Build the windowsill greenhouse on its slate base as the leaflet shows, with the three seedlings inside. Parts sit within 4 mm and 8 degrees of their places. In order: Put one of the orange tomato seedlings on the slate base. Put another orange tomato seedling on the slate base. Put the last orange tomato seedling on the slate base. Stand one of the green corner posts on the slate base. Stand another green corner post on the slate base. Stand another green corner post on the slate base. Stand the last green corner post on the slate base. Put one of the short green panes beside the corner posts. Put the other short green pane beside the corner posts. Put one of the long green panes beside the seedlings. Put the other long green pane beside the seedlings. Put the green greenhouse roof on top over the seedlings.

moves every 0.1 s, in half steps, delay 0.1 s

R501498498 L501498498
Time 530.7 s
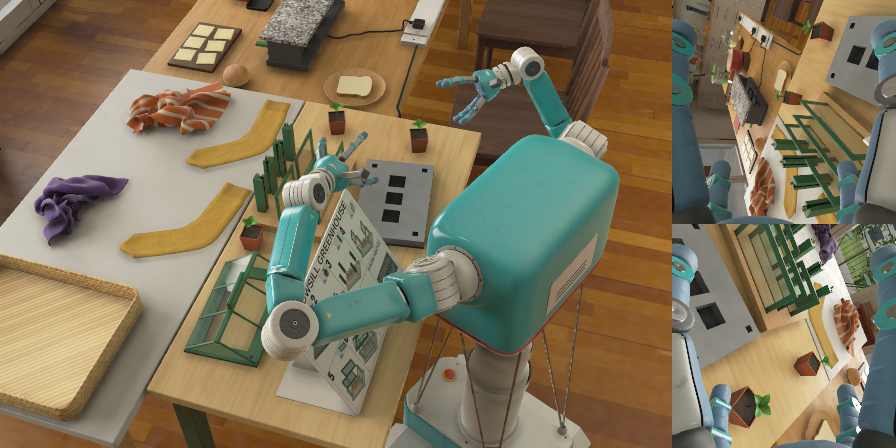C547 R563827660410534473468490594126t500427623i572500623m500572623r428500623e648869662 L496804581541534585578534448126t500573623i573500623m500427623r427500623e469804466

R501494498 L501494498
R501488498e511486502 L501488498e498502503
R502480501e520472503 L503480499e494500506
R503472499e521462501 L503472499e496492507
R501466498e519456500 L501464498e497484505
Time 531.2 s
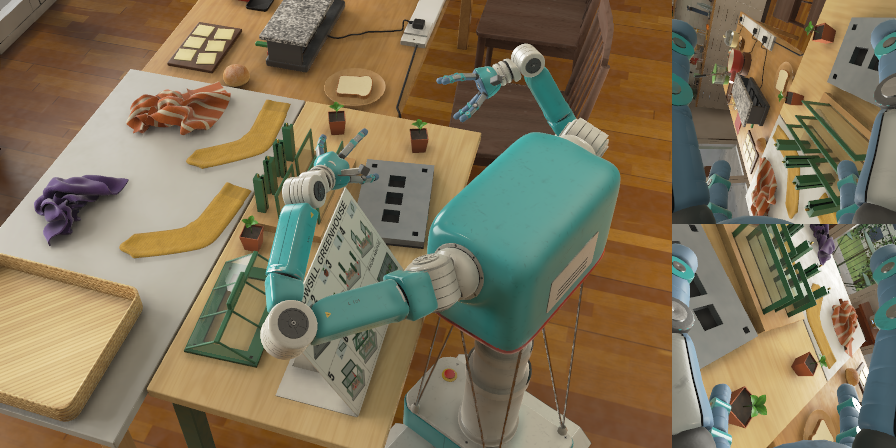C547 R563824660410534473468490594126t500427623i572500623m500572623r428500623e650866662 L496801581541534585578534448126t500573623i573500623m500427623r427500623e469803467

R501458498e518450501 L501458498e497478505
R501452498e514446504 L501452498e496476507
R500444500e512440507 L500444500e497472510
R500446500e511444505 L500448500e498468508
R501450498e511448502 L503452499e499468506
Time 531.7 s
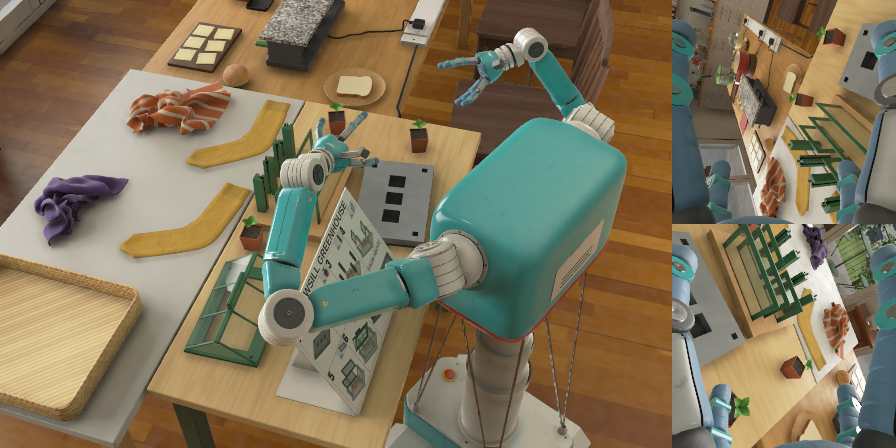C547 R563812660410534473468490594126t500427623i572500623m500572623r428500623e655851664 L496788581541534585578534448126t500573623i573500623m500427623r427500623e468797469

R501456498e510452499 L501456498e500468504
R501458498e508454498 L501456498e500468504
R501456498e508454498 L500456500e500468504
R502456501e507454500 L500456500e500468504
R502454501e508452502 L501454498e500468504
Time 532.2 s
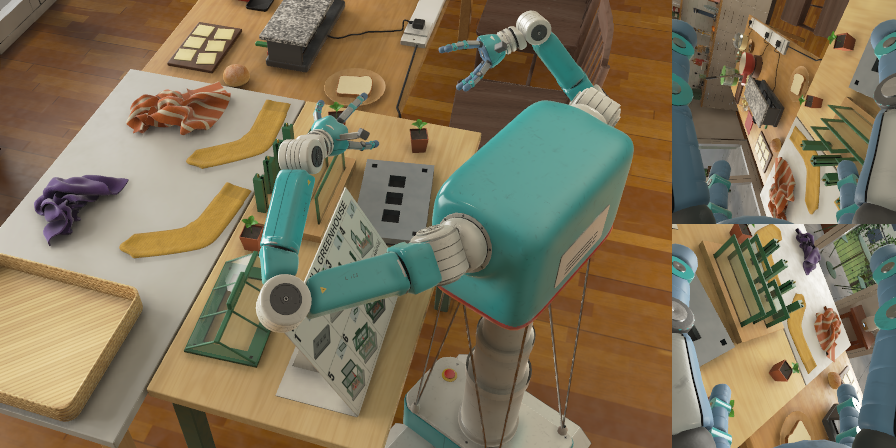C547 R563799660410534473468490594126t500427623i572500623m500572623r428500623e657837664 L496776581541534585578534448126t500573623i573500623m500427623r427500623e467788470

R501458498e507456500 L503458499e500468504
R501456498e507456500 L502456501e500468504
R500456500e507456500 L501456498e500468504
R500460500e505458499 L501460498e499468502
R501458498e507456500 L501460498e501468503
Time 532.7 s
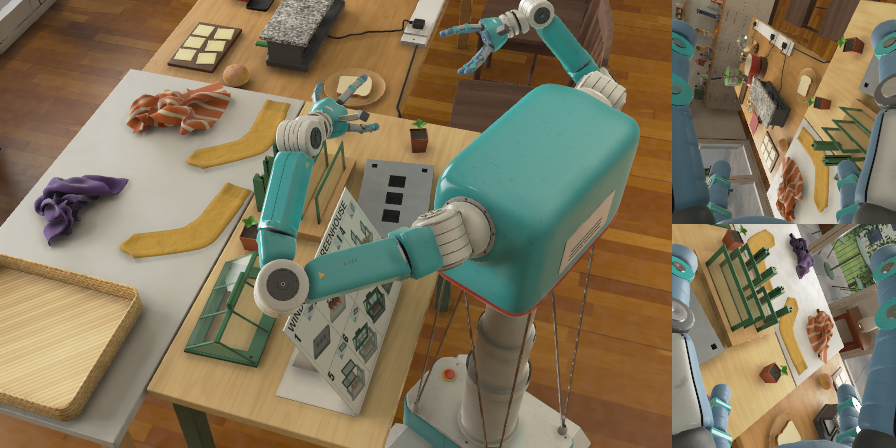C547 R563788660410534473468490594126t500427623i572500623m500572623r428500623e659824664 L496765581541534585578534448126t500573623i573500623m500427623r427500623e467779472

R501454498e506454501 L501456498e500468504
R501458498e505456499 L500458500e500468504
R501458498e507456497 L500458500e500466504
R501454498e507452500 L501454498e500464504
R503452499e506450501 L501450498e499464506
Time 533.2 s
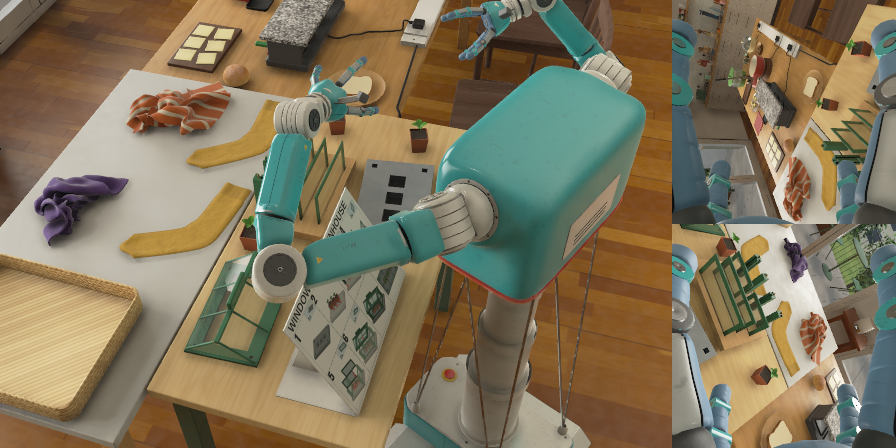C547 R563777660410534473468490594126t500427623i572500623m500572623r428500623e660811664 L496753581541534585578534448126t500573623i573500623m500427623r427500623e467770473

R502458501e507454500 L501456498e500466504
R500458500e507456500 L502458501e500468504
R501456498e506454501 L503456499e499468506
R501458498e506456501 L501458498e499470506
R501460498e505458499 L501460498e500472504
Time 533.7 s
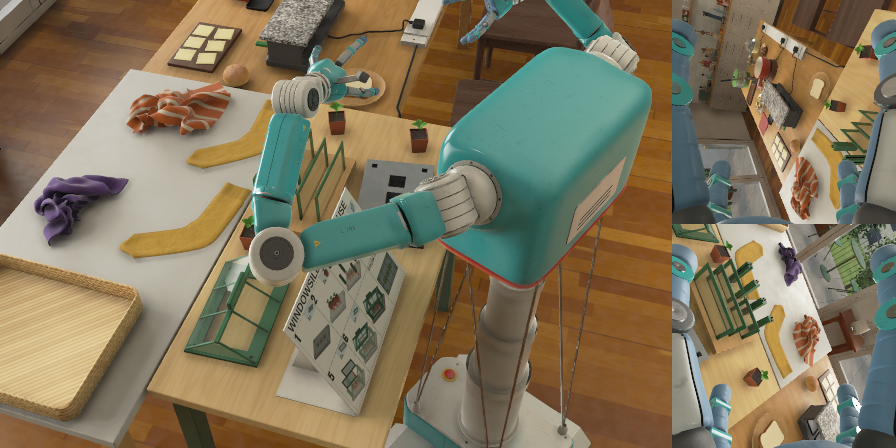C547 R563765660410534473468490594126t500427623i572500623m500572623r428500623e662798665 L496741581541534585578534448126t500573623i573500623m500427623r427500623e466760474

R501460498e508456498 L501460498e500472504
R501462498e509456496 L501464498e500474504
R501468498e509462496 L501470498e501478503
R500478500e508472498 L503478499e500488504
R502488501e507482500 L502486501e499498506
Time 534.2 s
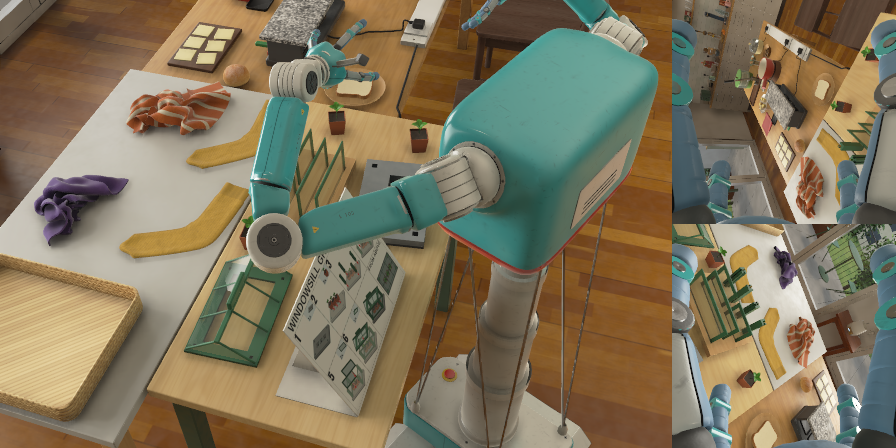C547 R563756660410534473468489594126t500427623i572500623m500572623r428500623e664786664 L496733581541534585578534448126t500573623i573500623m500427623r427500623e466753475

Re504492500 Le499504506
R501494498
hold
hold
hold
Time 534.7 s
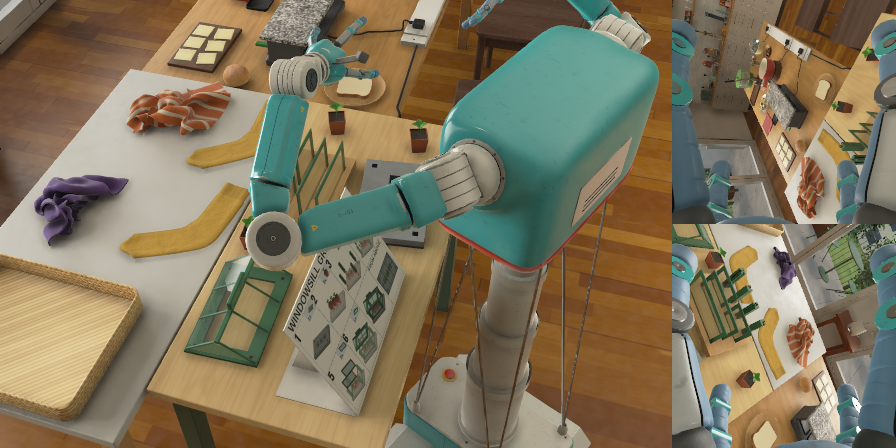C547 R563755660410534473468490594126t500427623i572500623m500572623r428500623e665783664 L496732581541534585578534448126t500573623i573500623m500427623r427500623e466753477

B500500501
B500500506
B499500514
B499500523
L504496493 B498501531
B498502538
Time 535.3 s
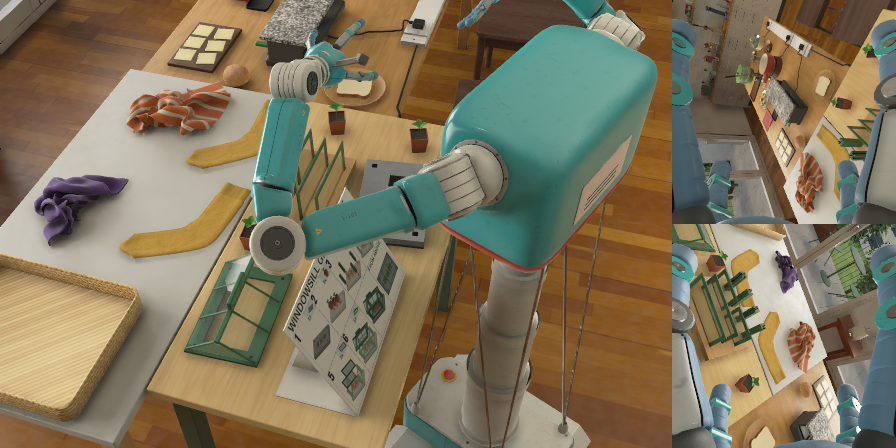C547 R560755659411534470464490593126t500427623i572500623m500572623r428500623e661783667 L495732578538534586580534451126t500573623i573500623m500427623r427500623e469753473

R498498499 B498503545
B497503553
B497504560
B497506565
L501498498 B496508569
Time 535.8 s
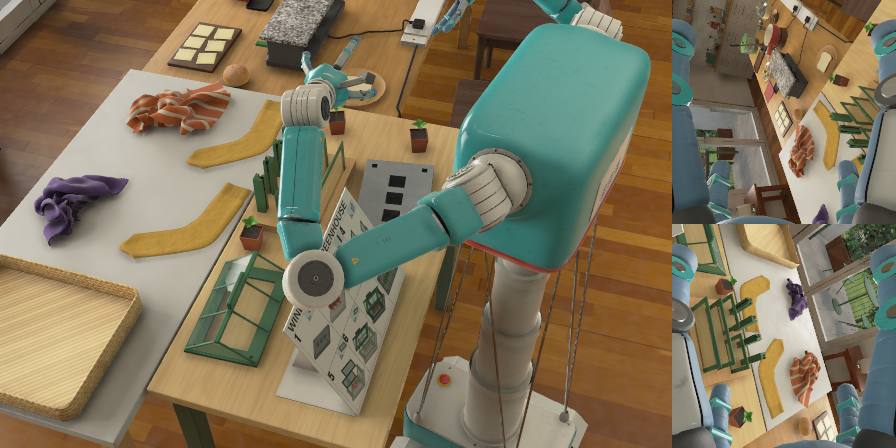C547 R543755652418534455449490585126t500427623i572500623m500572623r428500623e641783677 L493732561523534591587534465126t500573623i573500623m500427623r427500623e485753452

R498498499 B495509575
L499498497 B495511582
B495513583
R498498499 B495515584
B495517586
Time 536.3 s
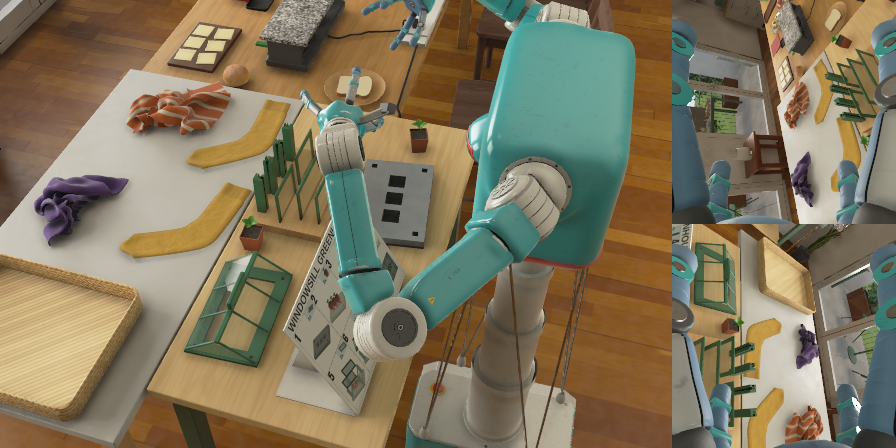C547 R519755636432534435428490569126t500427623i572500623m500572623r428500623e607783686 L495732535498534594593534490126t500573623i573500623m500427623r427500623e516753428

B495519587
B495521586
B496524587
L500496500 B497525589
B498527586
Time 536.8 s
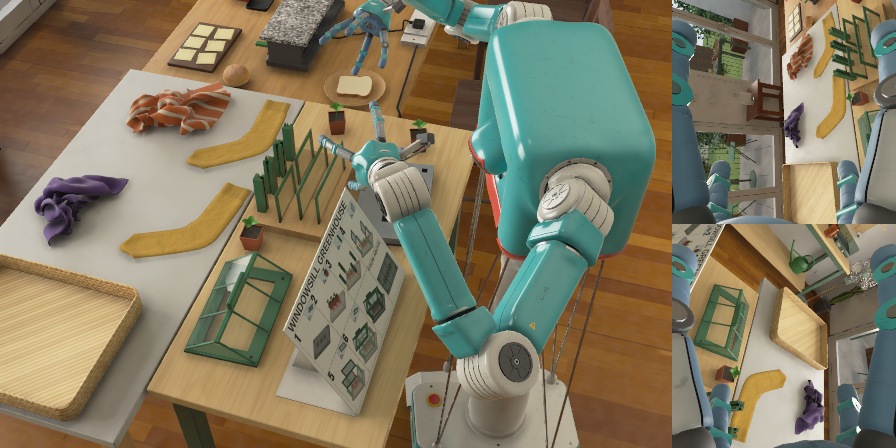C547 R499755612454534418412490545126t500427623i572500623m500572623r428500623e569783685 L505732508471534589592534517126t500573623i573500623m500427623r427500623e556753412

B500529583
B502530577
B502532564
B501533551
B501535545
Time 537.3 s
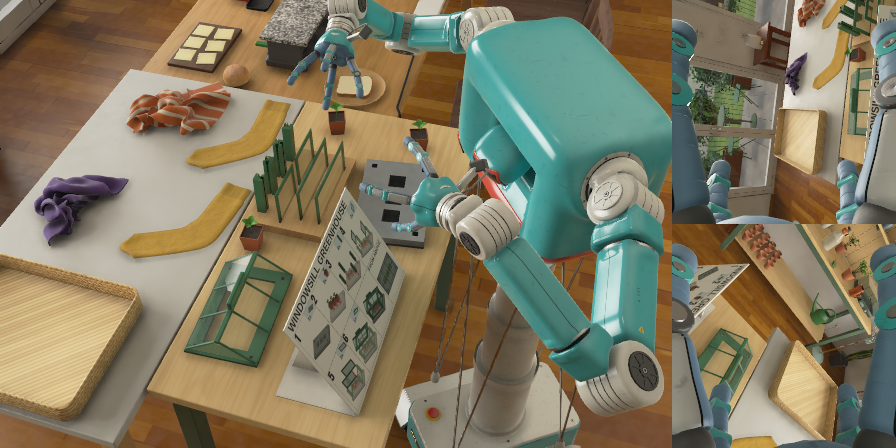C547 R485755581479534408402490518126t500427623i572500623m500572623r428500623e531783673 L521732484447534577584534543126t500573623i573500623m500427623r427500623e597753407

R502498504 B501536542
B501538533
B500538526
B500539520
R503496507 L501496505 B500540517
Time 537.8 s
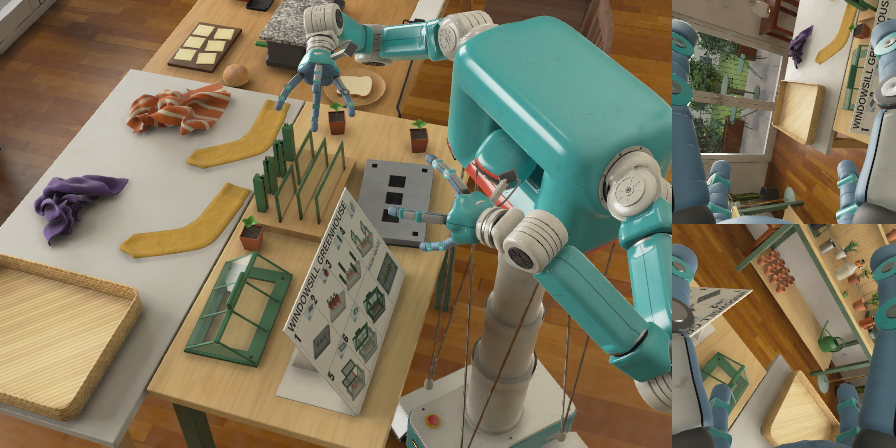C547 R481755566492535406401490504126t500427623i572500623m500572623r428500623e514783663 L530732475436534569577534554126t500573623i573500623m500427623r427500623e617753409

hold
hold
hold
hold
hold
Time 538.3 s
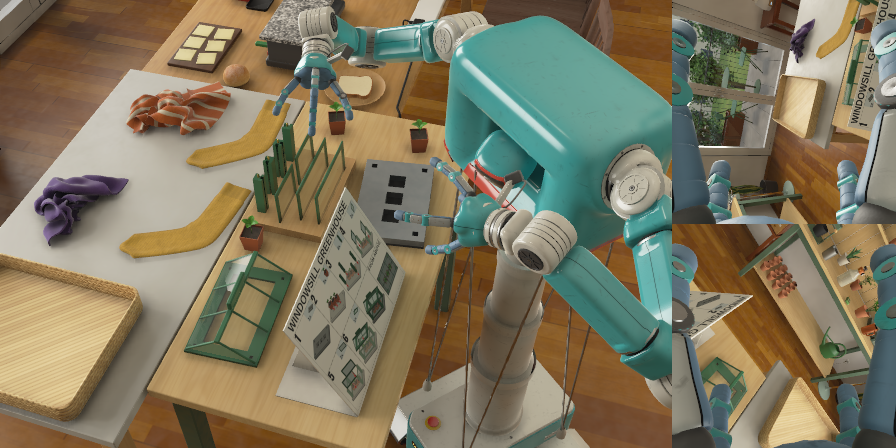C547 R480755563495534406401490501126t500427623i572500623m500572623r428500623e510783661 L532732473434534567575534556126t500573623i573500623m500427623r427500623e620753410

hold
R502498501
hold
hold
L502498501
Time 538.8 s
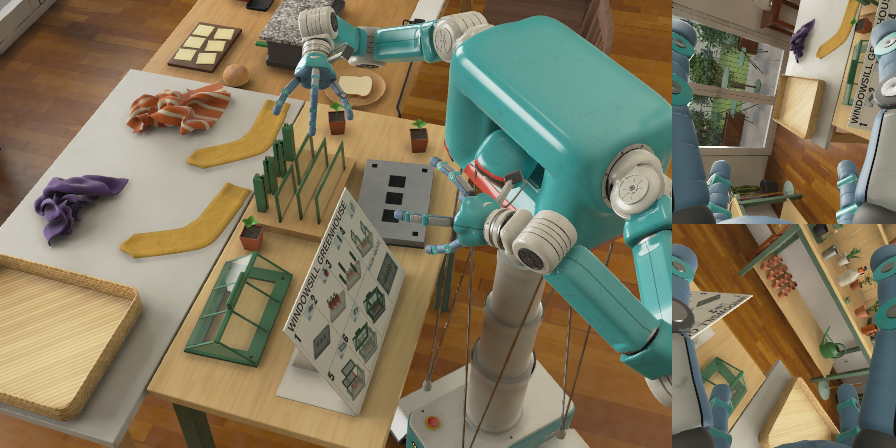C547 R480755563495534406401490501126t500427623i572500623m500572623r428500623e510783661 L532732473434534567575534556126t500573623i573500623m500427623r427500623e620753410

L503500502 B500500500
L510516506502502492500
L519534511503506483500
L526550518505508477500
L529558522506510471500
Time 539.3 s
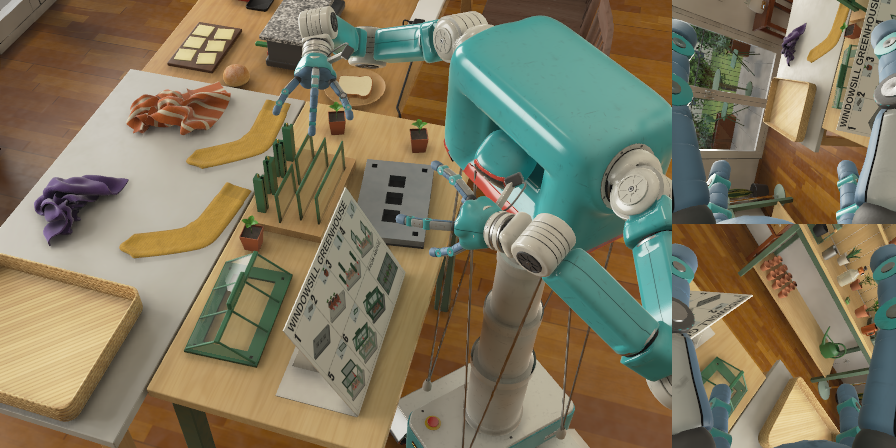C547 R480755563495534406401490501126t500427623i572500623m500572623r428500623e510783661 L534736475438537569578528555126t500573623i573500623m500427623r427500623e621754410

L530560520506512466500
R500498500 L528560519506512466500
L530560520505510468500
L530558520505510468500
L526550518506508475500
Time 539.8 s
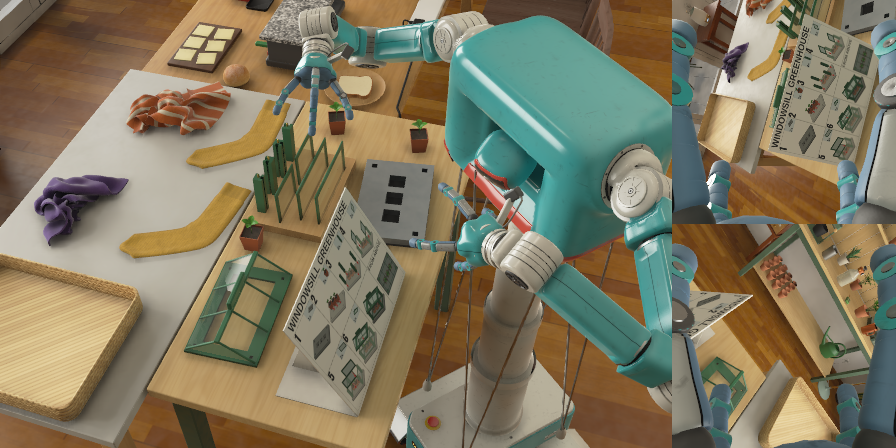C547 R480755563495534406401490501126t500427623i572500623m500572623r428500623e510783661 L542753481458548577588500548126t500573623i573500623m500427623r427500623e623758411

L518538513503506483500
L509520508501504491500
L503504502
L502498501
hold
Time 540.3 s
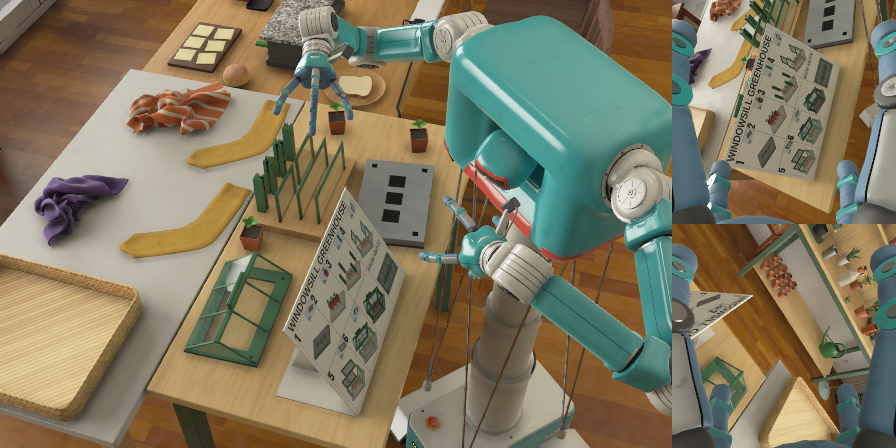C547 R480755563495534406401490501126t500427623i572500623m500572623r428500623e510783661 L546762484469551580589486543126t500573623i573500623m500427623r427500623e623762412

hold
hold
L502496501
L502494501
hold
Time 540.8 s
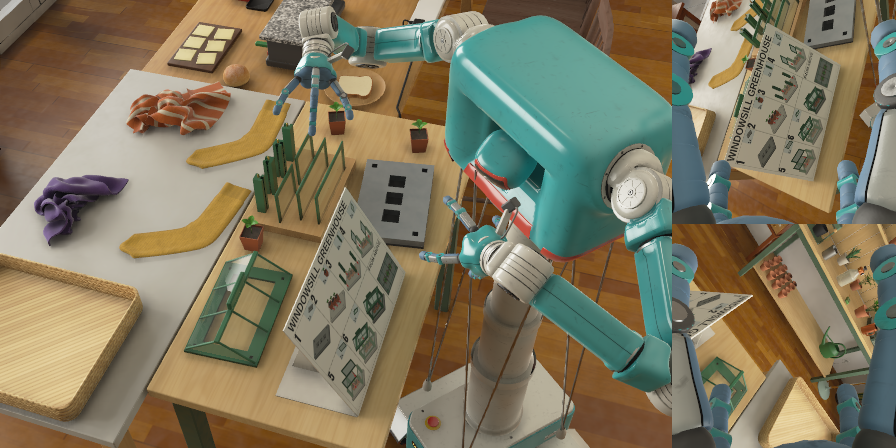C547 R480755563495534406401490501126t500427623i572500623m500572623r428500623e510783661 L546762484469551580589486543126t500573623i573500623m500427623r427500623e623762412

hold
hold
R504512521504500500500t500508500i492500500m500492500r508500500
R506528544510500499500t500512500i488500500m500488500r512500500
R509542566516500500500t500511500i489500500m500489500r511500500
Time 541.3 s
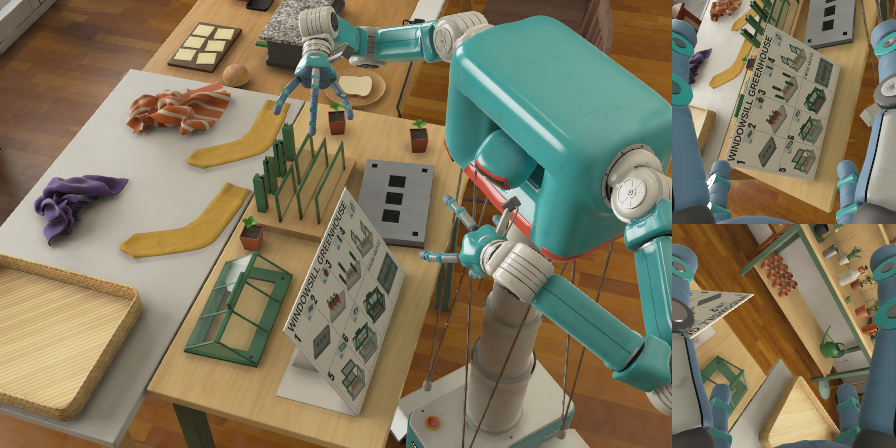C547 R480756565495536407401490501126t500429623i571500624m500571624r429500624e512784662 L546762484469551580589486543126t500573623i573500623m500427623r427500623e623761412

R512552580521500501500t500509499i490500499m500490499r510500499
R512556584523502500500t500506500i490500500m500490500r510500500 L502498501
R512558584524502498500t500505500i489500500m500489500r511500500
R513558585527500498500t500505500i490500500m500490500r510500500
R515558584529500499500t500506500i496500500m500496500r504500500
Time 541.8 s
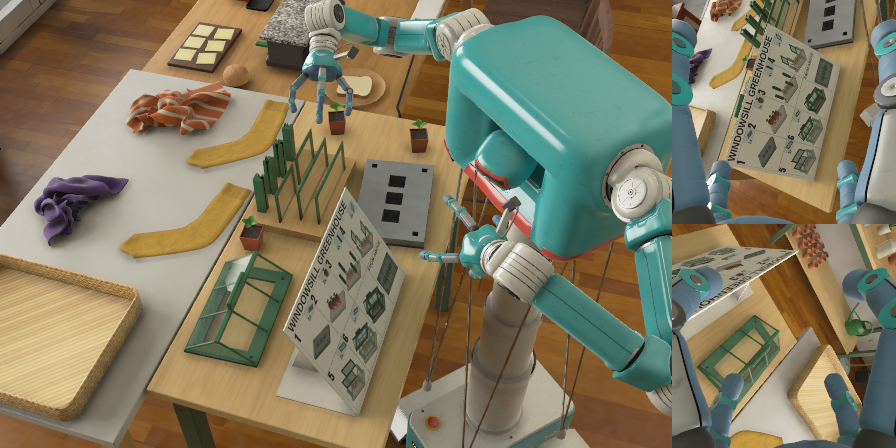C547 R483771586495553415400490500097t500444623i553500623m500553623r447500623e528784673 L546762484469551580589486543126t500573623i573500623m500427623r427500623e623761412

R517558583529502499500t500508500i496500500m500496500r504500500
R521560581529502499500t500500501i494500500m500494500r506500500
R522560579529500499500t500512500i475500496m500475496r525500496
R525560578532500498500t500502500i499500500m500499500r501500500
R528562578532502498500t500504499i498500500m500498500r502500500
